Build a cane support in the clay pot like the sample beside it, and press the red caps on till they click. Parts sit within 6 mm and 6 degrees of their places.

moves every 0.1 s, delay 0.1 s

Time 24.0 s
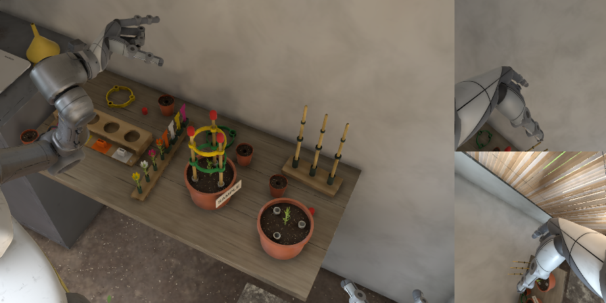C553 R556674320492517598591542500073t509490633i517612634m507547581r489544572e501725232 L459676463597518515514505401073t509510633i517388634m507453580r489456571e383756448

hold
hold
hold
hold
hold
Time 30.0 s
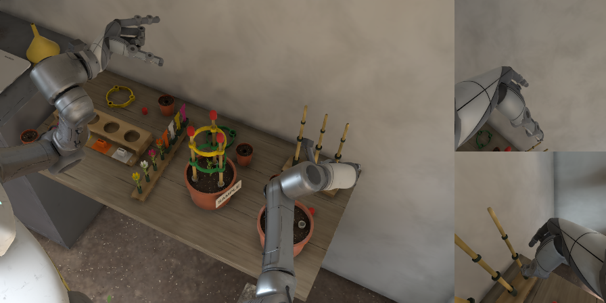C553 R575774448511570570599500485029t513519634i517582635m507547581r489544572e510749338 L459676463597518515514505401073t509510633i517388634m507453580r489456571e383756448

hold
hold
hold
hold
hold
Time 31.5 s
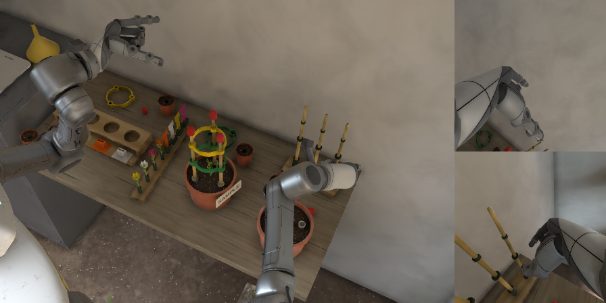C553 R575774448511570570599500485029t513519634i517582635m507547581r489544572e510749337 L459676463597518515514505401073t509510633i517388634m507453580r489456571e383756448

hold
R500505508499499500500t500501500
R502510515t501504500i500496500
R502511519499500500500t501505500i500495500
R502510518
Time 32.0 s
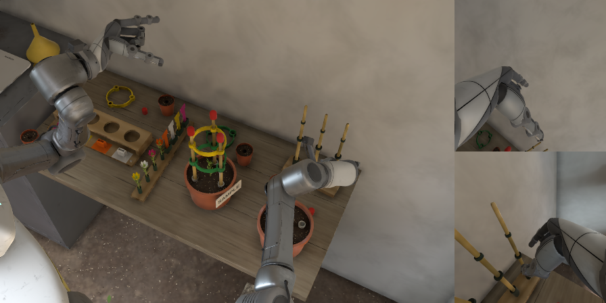C553 R576777452510571570599500486026t514521634i517580635m507547581r489544572e509748341 L459676463597518515514505401073t509510633i517388634m507453580r489456571e383756448

R501509517499500500500t501504500i500495500
R500507514t501503500i500495500
R499504508t501503500
Rt500503500i499495500
Rt501504500i500495500
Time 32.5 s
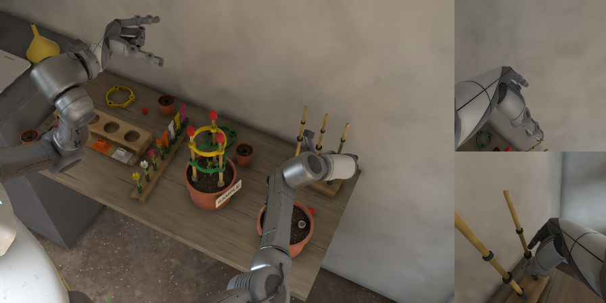C553 R577780459510571570599500485017t515526634i517574635m507547581r489544572e506745350 L459676463597518515514505401073t509510633i517388634m507453580r489456571e383756448

Ri500495500
Rt500504500i500494500
Rt500504500i500495500
Ri500494500
Rt501504500i501494500
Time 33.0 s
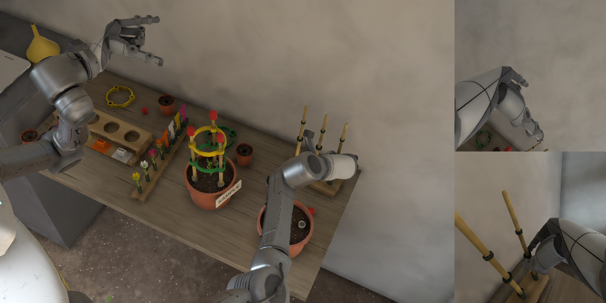C553 R577780459510571570599500485008t515532634i517566636m507547581r489544572e506745350 L459676463597518515514505401073t509510633i517388634m507453580r489456571e383756448

Rt500501500i500498499
Rt500506498i501494497m500500498r500500499
Rt501512497i502489496m500500496r500500497
Rt501515495i502487495
Rt501514496m500500496r500500497
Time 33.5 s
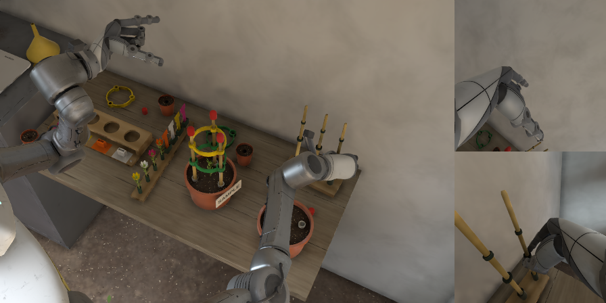C553 R577780459510571570599500485006t516533634i517563635m507547578r489544570e506745350 L459676463597518515514505401073t509510633i517388634m507453580r489456571e383756448

Rt501514496i502487496m500500497r500500497
Rt501514496m500500497r500500497
Rt501514496m500500497r500500497
Rt501514496m500500497r500501497
Rt501514496m500500497r500501497
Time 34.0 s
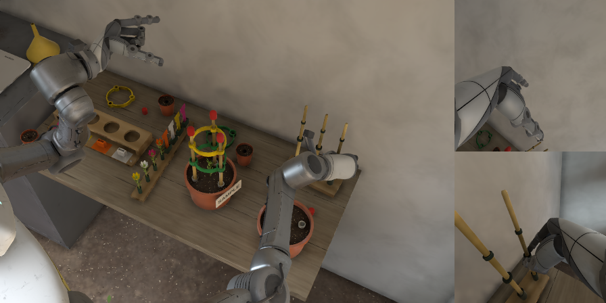C553 R577780459510571570599500485006t516533634i517563635m507547573r489544565e506745350 L459676463597518515514505401073t509510633i517388634m507453580r489456571e383756448

Rt501514496m500500497r500501497
Rt501514496m500500497r500501497
Rt501514496m500500497
R498498500t501514496m500501498r500501498
R498489500t501514496m500501498r500501499
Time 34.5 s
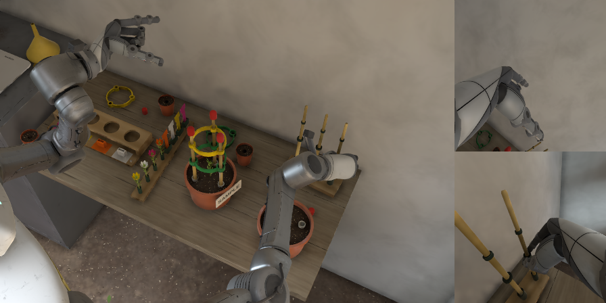C553 R577780459510571570599500485006t516533634i517563635m507548569r489545561e506745350 L459676463597518515514505401073t509510633i517388634m507453580r489456571e383756448

R498478500t501514496e517490489
R497470501t501514496e519487488
R497470500t501514496e518487488
R494475498
R489483492499499500500
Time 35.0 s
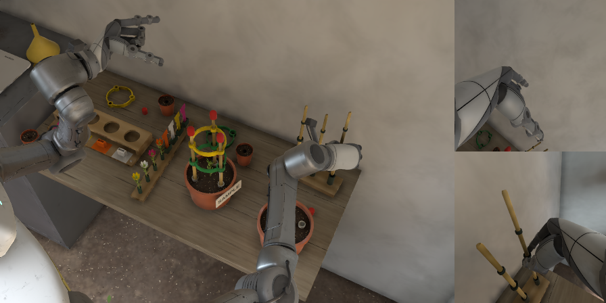C553 R577767459511571570599500485006t516533634i517563635m507549568r489546560e509741349 L460676463597518515514505401073t509510633i517388634m507453580r489456571e383756449

R480487484500498500500
R471488476500497500500
R463487470499496500500e515513451
R459484467499495500500e515511449
R458482466499495500500e513509448
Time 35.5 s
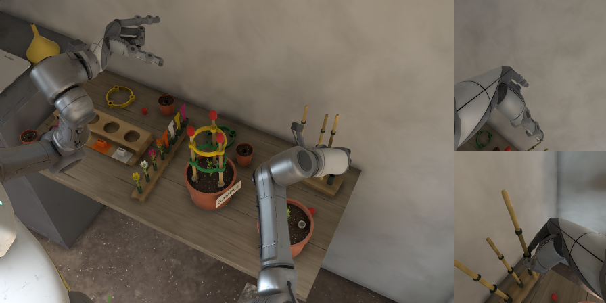C553 R564759447508571570599500489006t516533634i517563635m507548568r489546560e512746337 L459676463597518515514505401073t509510633i517388634m507453580r489456571e383756449

R458482466499494500500e511508450
R458481467499494500500e511506451
R459482468499495501500e510504453
R461483470499496501500e508502456
R466486474499496500500e507501459
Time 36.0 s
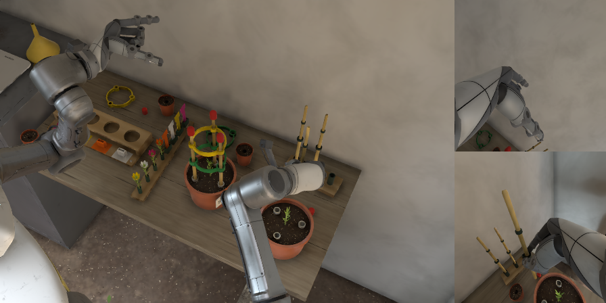C553 R544748429502571571600500497006t516533634i517563635m507548568r489546560e514752321 L459676463597518515514505401073t509510633i517388634m507453580r489456571e383756449

R473490481499497500500e507500463
R482494488
R490498495499499501500
hold
hold
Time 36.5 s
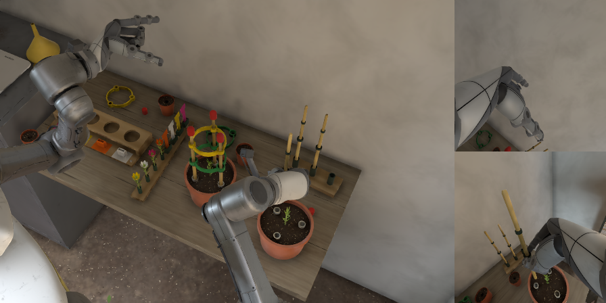C553 R534743421500571570600500501006t516533634i517563635m507548568r489546560e514753316 L459676463597518515514505401073t509510633i517388634m507453580r489456571e383756448

hold
hold
hold
R497502502
hold
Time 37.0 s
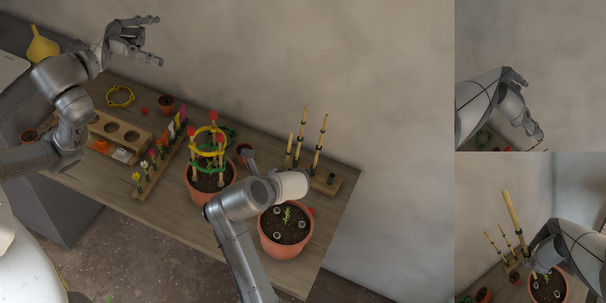C553 R534743421499571570600500501006t516533634i517563635m507548568r489546560e514752316 L460676463597518515514505401073t509510633i517388634m507453580r489456571e383756448

hold
R499502502
hold
hold
hold
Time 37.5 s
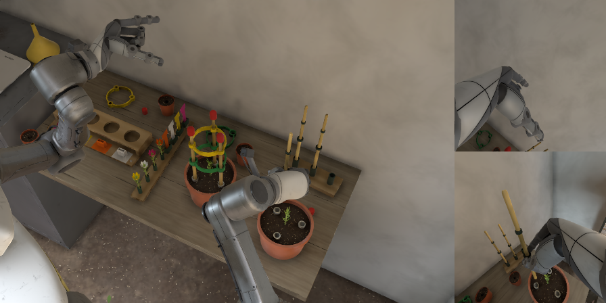C553 R534743422499571570600500501006t516533634i517563635m507548568r489546560e514753316 L459676463597518515514505401073t509510633i517388634m507453580r489456571e383756448

hold
hold
hold
hold
hold
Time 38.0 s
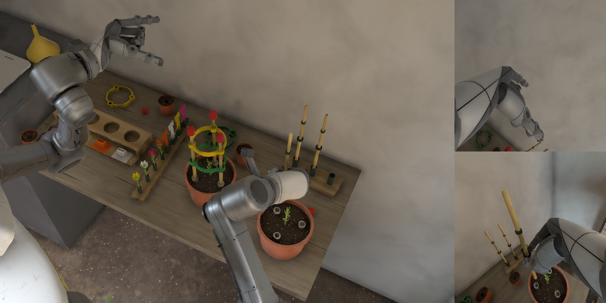C553 R534743422499571570600500501006t516533634i517563635m507548568r489546560e514753316 L459676463597518515514505401073t509510633i517388634m507453580r489456571e383756448

hold
hold
hold
hold
hold
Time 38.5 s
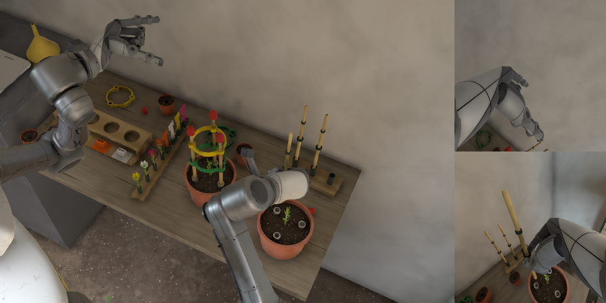C553 R534743422499571570600500501006t516533634i517563635m507548568r489546560e514753316 L459676463597518515514505401073t509510633i517388634m507453580r489456571e383756448

hold
hold
hold
hold
hold
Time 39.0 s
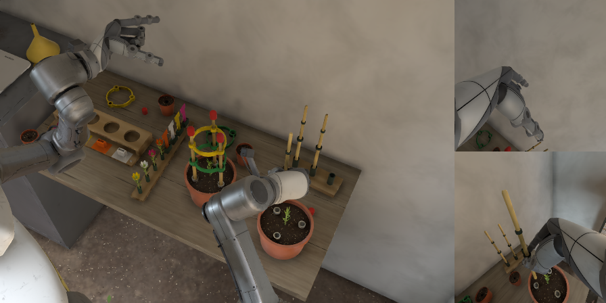C553 R534743422499571570600500501006t516533634i517563635m507548568r489546560e514753316 L459676463597518515514505401073t509510633i517388634m507453580r489456571e383756448

hold
hold
hold
hold
hold
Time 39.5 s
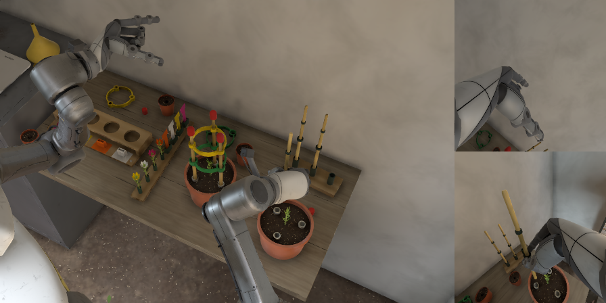C553 R534743422499571570600500501006t516533634i517563635m507548568r489546560e514753316 L459676463597518515514505401073t509510633i517388634m507453580r489456571e383756448

hold
hold
hold
hold
hold
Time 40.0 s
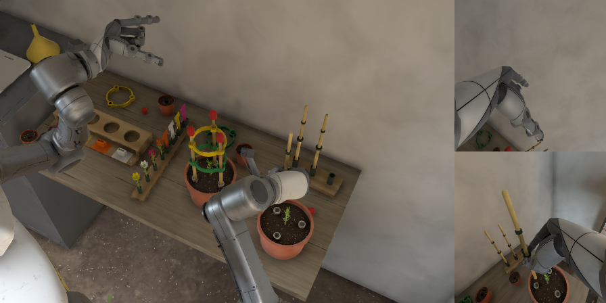C553 R534743422499571570600500501006t516533634i517563635m507548568r489546560e514753316 L459676463597518515514505401073t509510633i517388634m507453580r489456571e383756448

hold
hold
hold
hold
hold
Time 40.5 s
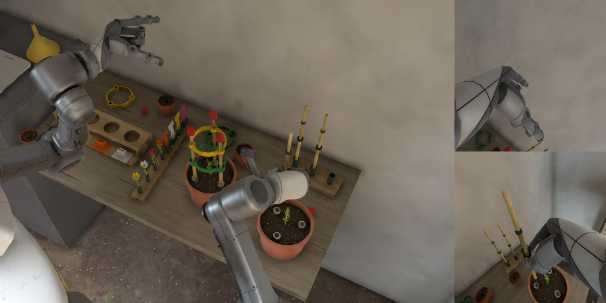C553 R534743422499571570600500501006t516533634i517563635m507548568r489546560e514753316 L459676463597518515514505401073t509510633i517388634m507453580r489456571e383756448

hold
hold
hold
R497510502
R497519503
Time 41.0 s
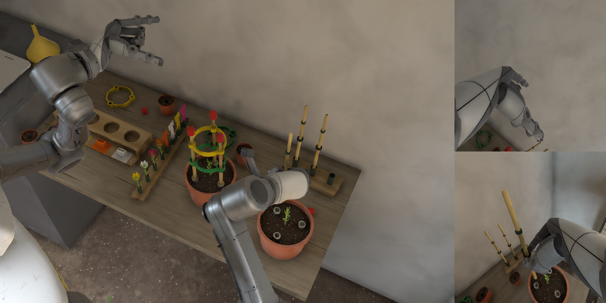C553 R534743422499571570600500501006t516533634i517563635m507548568r489546560e514753316 L459676463597518515514505401073t509510633i517388634m507453580r489456571e383756448

R497525504
R497524505
R497523504
R497520503e502503470
R498517502e504500470
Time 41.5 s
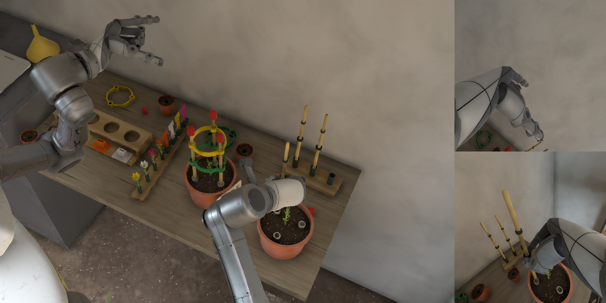C553 R533754423499571570600500501006t516533634i517563635m507548568r489546560e510758314 L459676463597518515514505401073t509510633i517388634m507453580r489456571e383756448

R498514501
R498513501
R498513501
R498515501
R498519501
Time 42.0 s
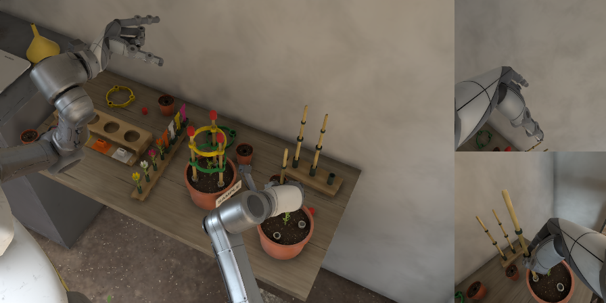C553 R533761423499571570600500501006t516533634i517563635m507548568r489546560e508760312 L459676463597518515514505401073t509510633i517388634m507453580r489456571e383756448

R499525501
R499528501e500503471
R498527501e501502472
R498522501
R498515501
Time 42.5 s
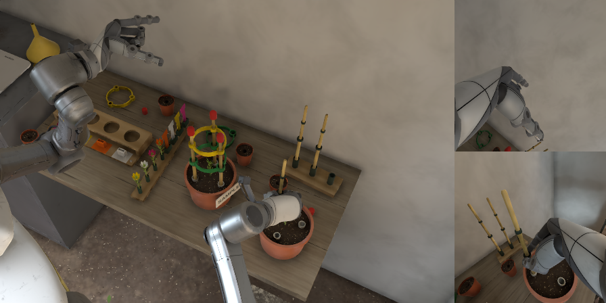C553 R533772423499571570600500501006t516533634i517563635m507548568r489546560e504764309 L459676463597518515514505401073t509510633i517388634m507453580r489456571e383756448

hold
R499502500500500500500
hold
hold
hold
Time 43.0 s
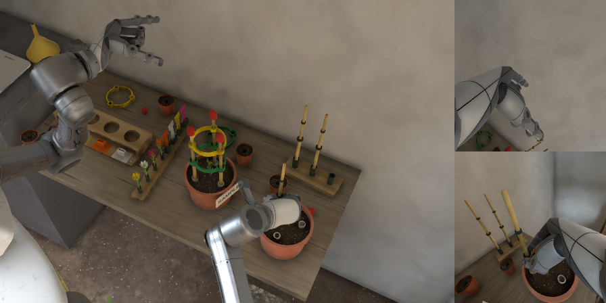C553 R533775423499571570600500501006t516533634i517563636m507548568r489546560e503765308 L459676463597518515514505401073t509510633i517388634m507453580r489456571e383756448

hold
hold
hold
hold
hold
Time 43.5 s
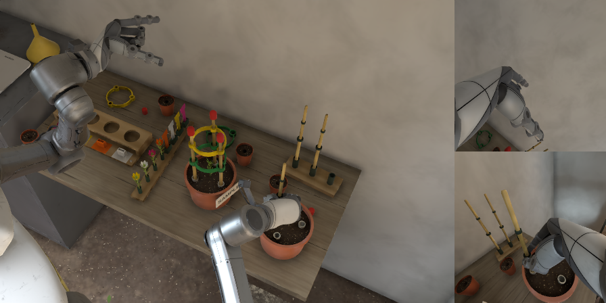C553 R533775423499571570600500501006t516533634i517563636m507548568r489546560e503765308 L459676463597518515514505401073t509510633i517388634m507453580r489456571e383756448

hold
hold
hold
hold
hold
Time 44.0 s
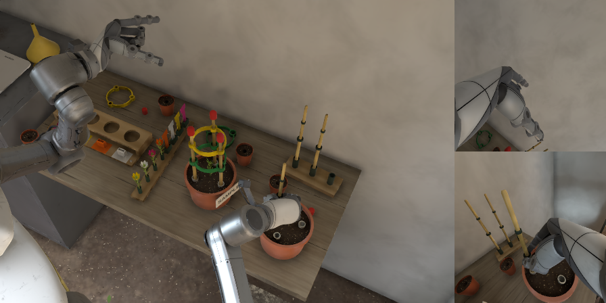C553 R533775423499571570600500501006t516533634i517563636m507548568r489546560e503765308 L459676463597518515514505401073t509510633i517388634m507453580r489456571e383756448

hold
hold
hold
hold
hold
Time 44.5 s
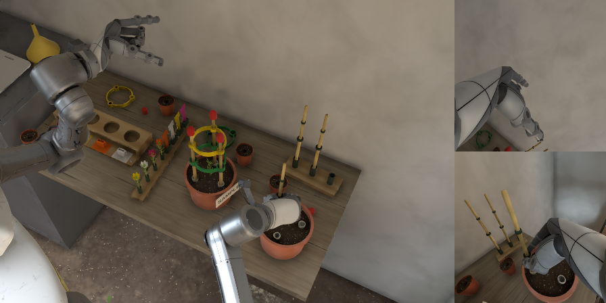C553 R533775423499571570600500501006t516533634i517563636m507548568r489546560e503765308 L459676463597518515514505401073t509510633i517388634m507453580r489456571e383756448

hold
hold
hold
hold
hold
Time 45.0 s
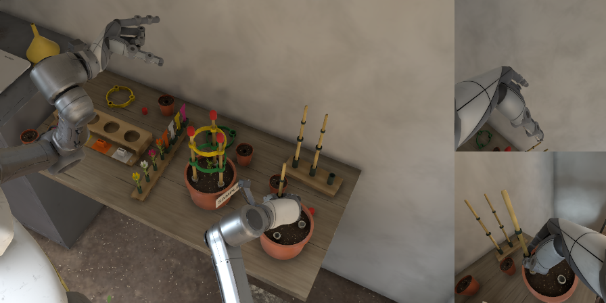C553 R533775423499571570600500501006t516533634i517563636m507548568r489546560e503765308 L459676463597518515514505401073t509510633i517388634m507453580r489456571e383756448

hold
hold
hold
R498502501t503512497i502489496
R498503501t501505499i500495499
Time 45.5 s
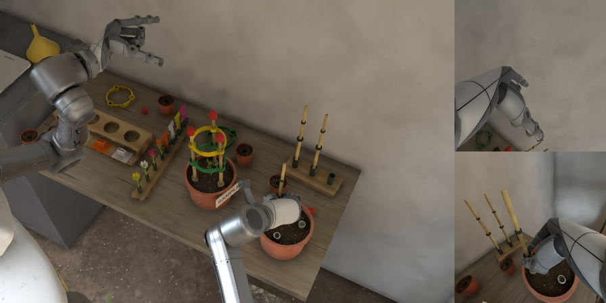C553 R533775423499571570600500501006t516533634i517563636m507548568r489546560e503765308 L459676463597518515514505401073t509510633i517388634m507453580r489456571e383756448

Rt500499500i500501500
hold
Rt500499500
Rt500499500i500501500
Rt500498500i500502500
